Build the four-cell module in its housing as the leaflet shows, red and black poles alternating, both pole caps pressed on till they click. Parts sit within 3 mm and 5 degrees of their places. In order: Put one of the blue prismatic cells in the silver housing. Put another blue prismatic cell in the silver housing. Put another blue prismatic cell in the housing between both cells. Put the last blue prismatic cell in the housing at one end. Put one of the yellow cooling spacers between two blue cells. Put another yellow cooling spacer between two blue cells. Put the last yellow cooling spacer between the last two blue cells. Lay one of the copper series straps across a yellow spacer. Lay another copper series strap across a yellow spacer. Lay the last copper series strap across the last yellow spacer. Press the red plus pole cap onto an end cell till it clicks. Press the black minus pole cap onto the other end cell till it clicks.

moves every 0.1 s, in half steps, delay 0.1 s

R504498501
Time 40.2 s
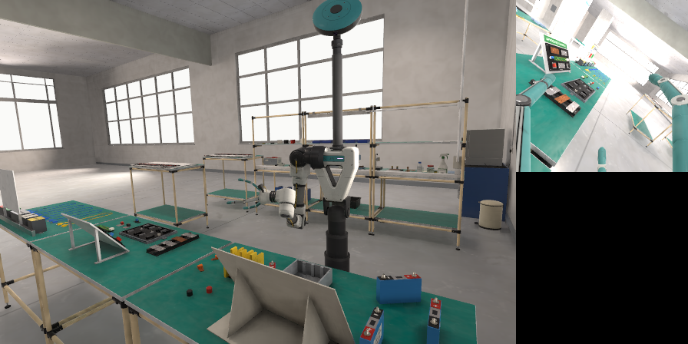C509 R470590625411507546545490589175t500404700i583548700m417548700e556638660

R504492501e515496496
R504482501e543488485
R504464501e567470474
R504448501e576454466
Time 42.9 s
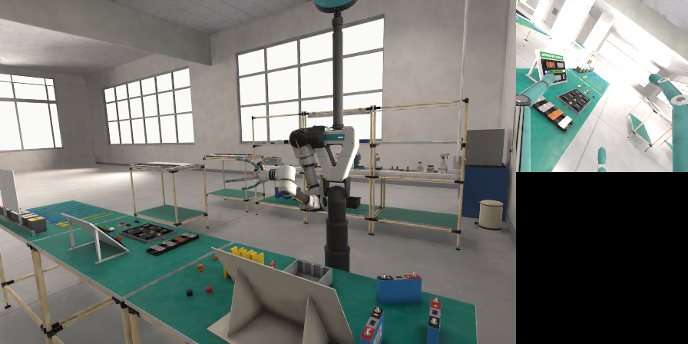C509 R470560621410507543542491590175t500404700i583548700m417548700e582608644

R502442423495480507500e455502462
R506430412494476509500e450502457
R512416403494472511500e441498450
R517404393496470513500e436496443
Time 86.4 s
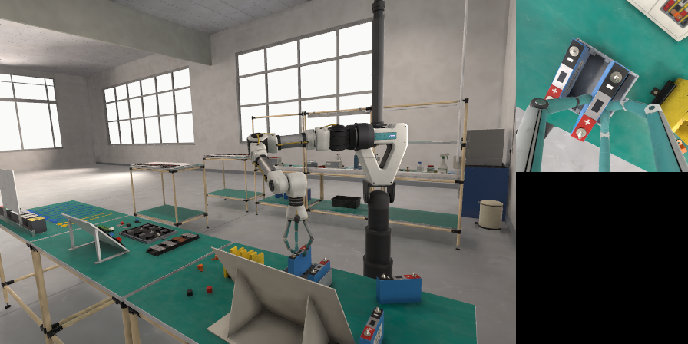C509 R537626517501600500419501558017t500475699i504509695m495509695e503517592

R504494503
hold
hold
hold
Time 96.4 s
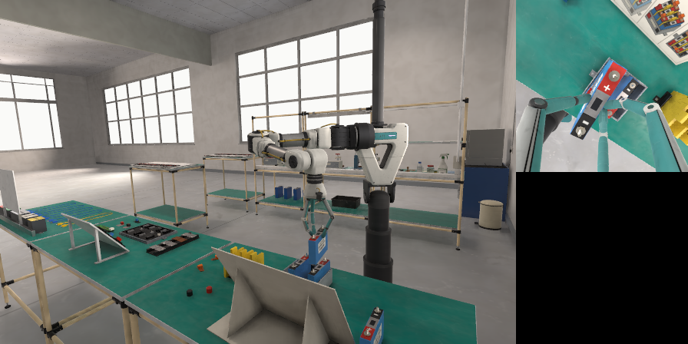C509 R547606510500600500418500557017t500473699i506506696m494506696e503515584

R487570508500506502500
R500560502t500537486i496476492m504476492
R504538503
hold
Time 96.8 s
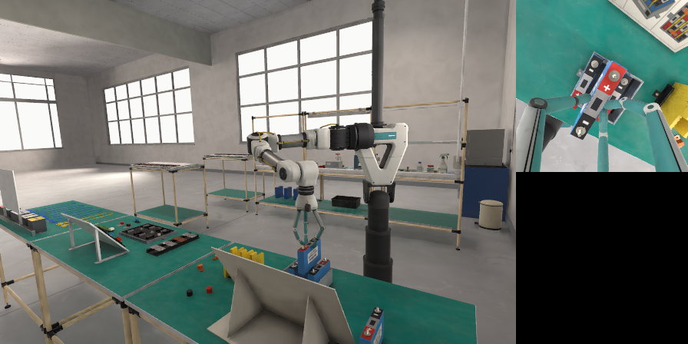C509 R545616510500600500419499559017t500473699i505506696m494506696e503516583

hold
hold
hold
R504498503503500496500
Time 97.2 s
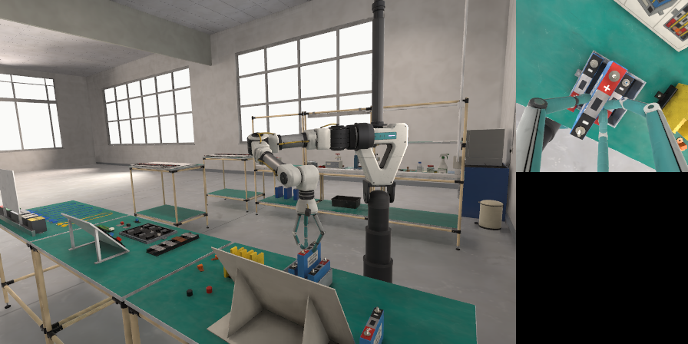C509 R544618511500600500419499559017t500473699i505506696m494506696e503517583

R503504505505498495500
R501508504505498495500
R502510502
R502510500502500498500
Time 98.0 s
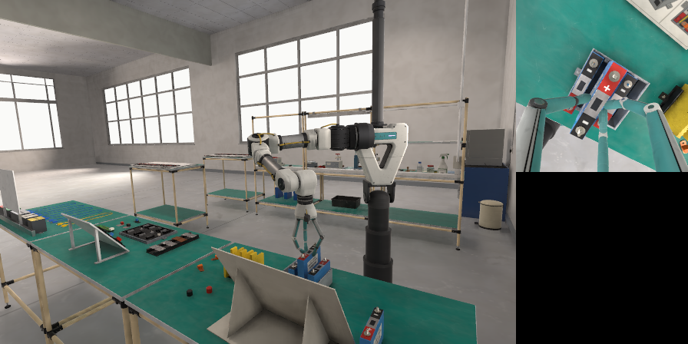C509 R544623510502600504419500558017t500473699i505506696m493506696e503517581

R509508510491500505500t500538485i497476493m504477493
R509504510
R507498507495500503500
hold
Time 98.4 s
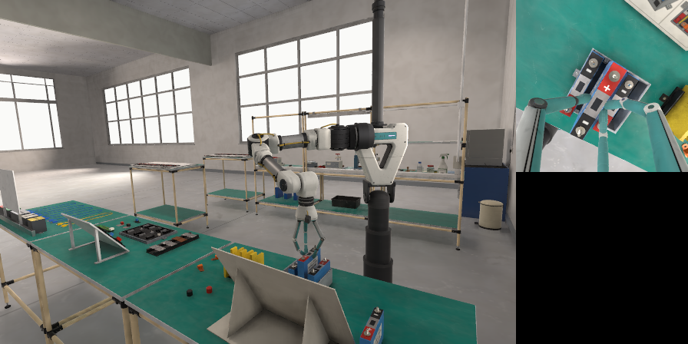C509 R544625511500600500419500558017t500473699i505506696m494506696e503518582

hold
hold
R504516503
R506538503
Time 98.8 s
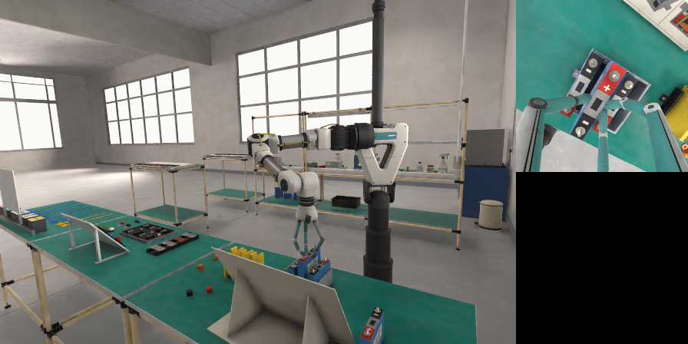C509 R544625511499600500419500558017t500473699i505507696m494506696e503518581

R504554503e502504476
R504558501t500529490i494488496m507488496e504506472
R504538501t500510498i499494499m501494499
Rt500499500i501500500m499500500
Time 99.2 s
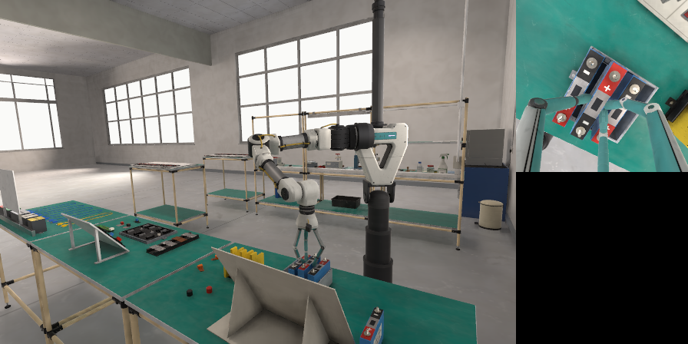C509 R545635511499600500419499558018t500473699i505508696m493508697e504519576

R504502503t500498500
R504498503t500497500i502499500m498499500
Rt500497500i503500500m497500500
Rt500495500i505501500m495501500
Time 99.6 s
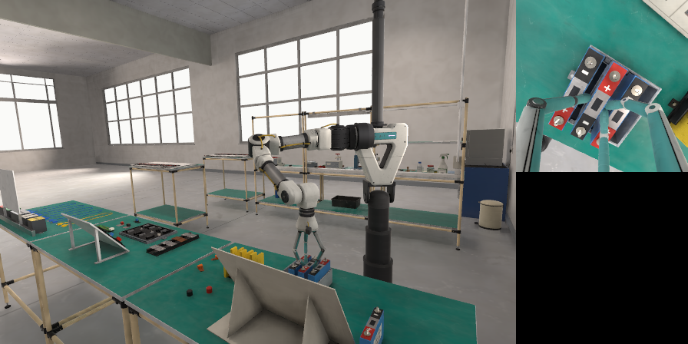C509 R545636511499600500419500559021t500472699i507509696m492509696e504519577

Rt500494500
Ri504500500m496500500
Rt500493501i503500500m497500500
R506498501t500492501m497501500
R506498499
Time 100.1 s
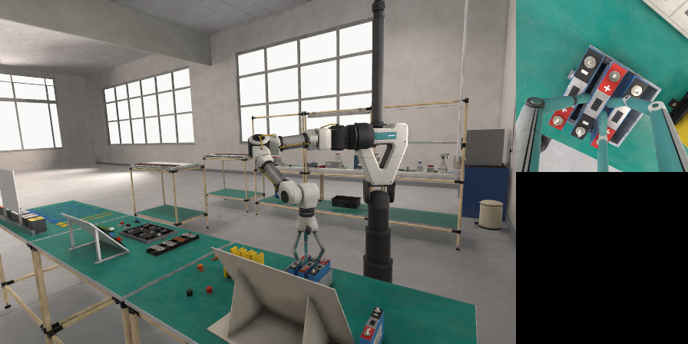C509 R544636511499600500419500559026t500471698i511509696m488509696e504519577

R508498499t500491502m498501501
Rt500490501
Ri500500501m499501501
R508498499t500489502
Rt500488502m500501501
Rt500487502
Ri499501500
R509484497t500481502i511506502m489507502
R509460497t500475502i521511503m480511503
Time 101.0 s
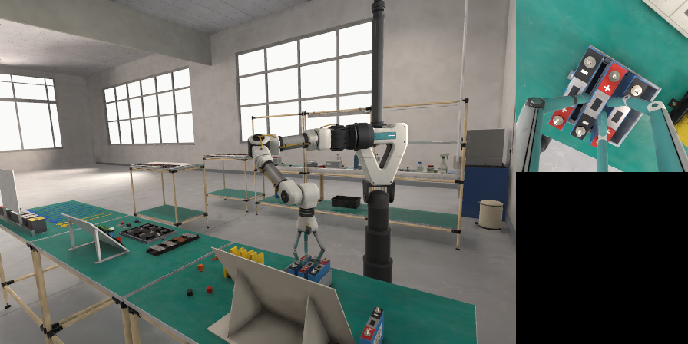C509 R544635511499600500419500559028t500470698i512509697m487509697e504519576

R515438480489500502500t500473501i525513503m476513503
R528426454470500507500t500471501i521514502m479515502
R536440431453500515500t500486500i507504500m490507501
R538456415440500521500t500511500i496497500m503498500
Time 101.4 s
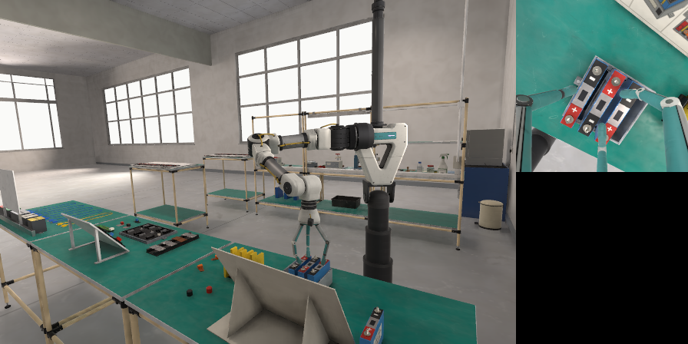C509 R548625502495599484419505558085t500443700i538522700m461523700e503517579

R542468405433500524500t500518500i493495500m508495500
R545476400429500523500t500517500
R549480386434500520500t500510500
R553482373445498515500e522516402
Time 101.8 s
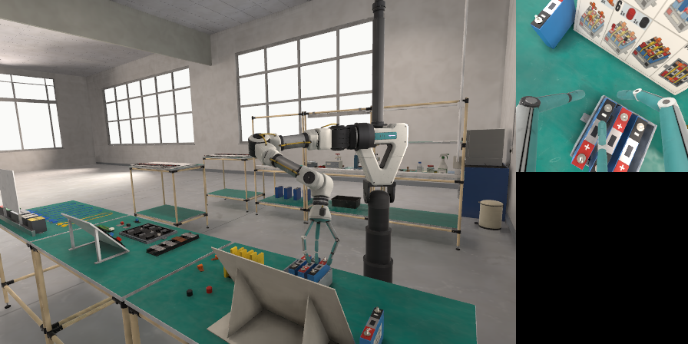C509 R553621483483585450418516555060t500463700i531518700m469518700e504518572

R554484357i499500500m501499500e534512378
R554484345494500501500e544498363
R549486346524500492500e557486359
R544488351547500485500
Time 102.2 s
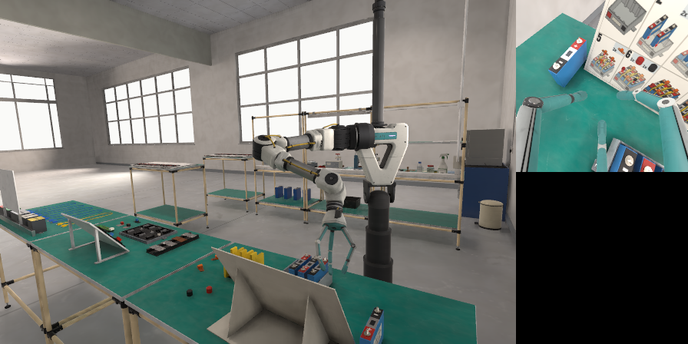C509 R560619462482582446417517553058t500464700i531518700m469518700e511519550

R541488361560500479500
R538490368567500476500
R538494377563500476500
R537500386556500479500
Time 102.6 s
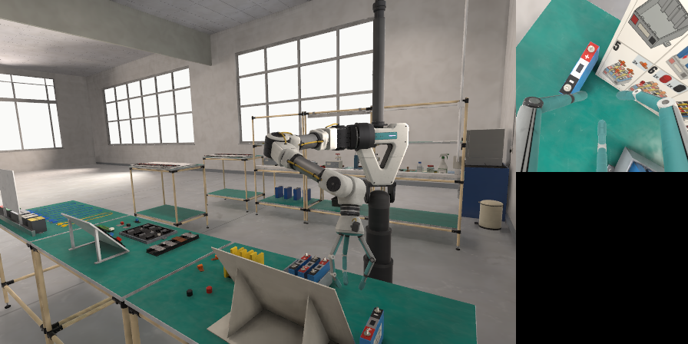C509 R566619442491597478419506558058t500464700i531518700m469518700e526518527

R535508396546498481500
R530518416531498487500
R525528435515500492500
R514524462
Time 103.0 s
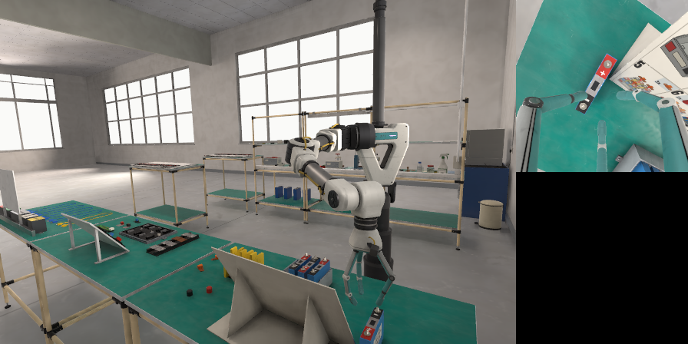C509 R572623428500600499419501558058t500464700i531518700m469518700e545525511

hold
hold
hold
R502498502500500500500
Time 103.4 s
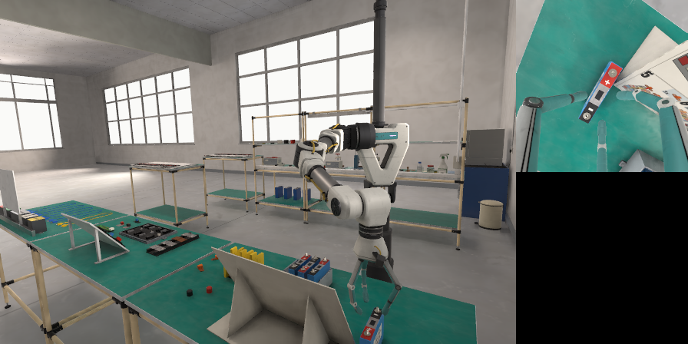C509 R572625425500600499419501559058t500464700i531518700m469518700e548527509

hold
hold
hold
R502516502
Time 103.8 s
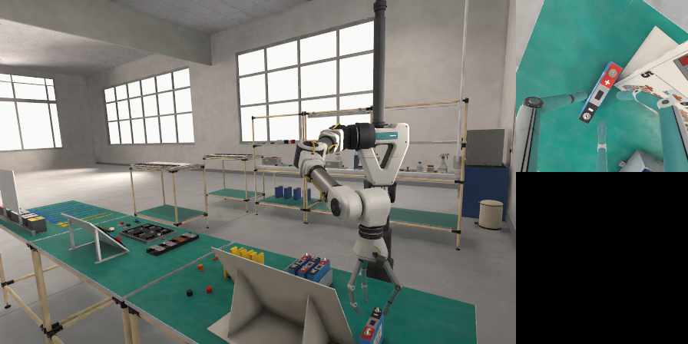C509 R573625425501600500419501558058t500464700i531518700m469518700e548527508

R500534502500500502500
R500552502
R500554502t500504500i497498500m503498500
R501550504t500509500i492495500m508495500
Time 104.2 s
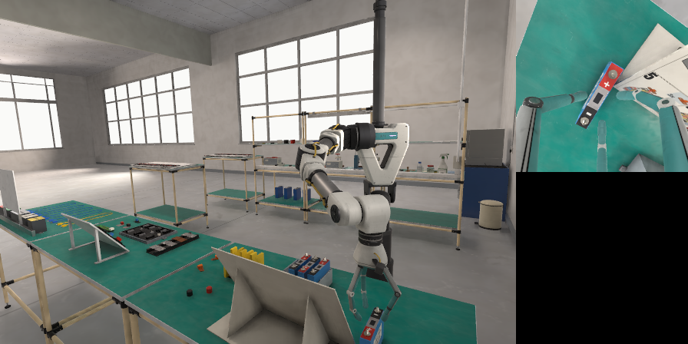C509 R572632425500600500419500558057t500465700i530518700m470517700e550531508

R501538504t500513500i489494500m511494500
R501524504t500513500i489494500m511494500
Rt500502499i499499499m502499499
Rt500508497i491494496m509494496
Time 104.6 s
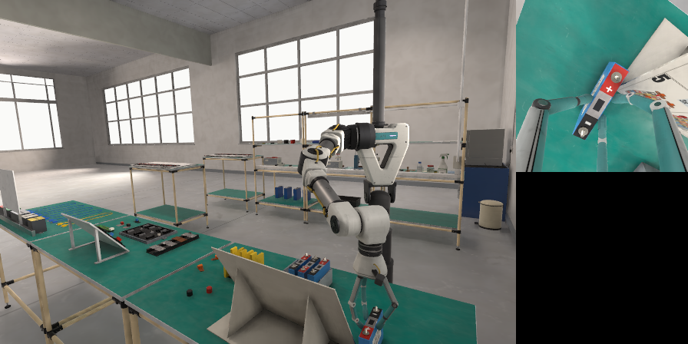C509 R572637425500600500419500558034t500475700i519512700m481512700e552534508

Rt500520492i479486490m521486490
Rt500530489i466480484m533480484
Rt500530489i474481487m526481487
Rt500534488i483479491m518479490
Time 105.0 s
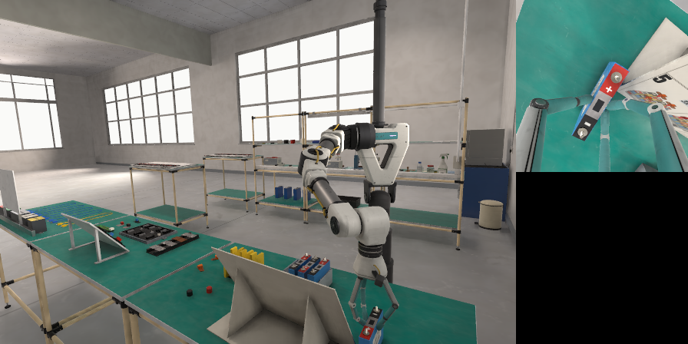C509 R572637425500600500419500558018t500476698i505510694m495510695e552534508

R501494504t500531489i487479492m514478491
R501490504i488477492m514477491
R502484502
R507472507t500532488i489476491m512476491
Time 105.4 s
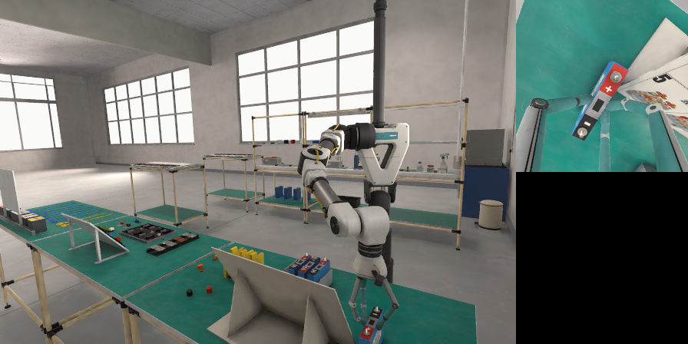C509 R572637425500600500419500559017t500476699i505509695m495509695e551534508

R516454513
R529434535i490476491m511476491
R536420567m510476491
R532410600i491476492m509476492
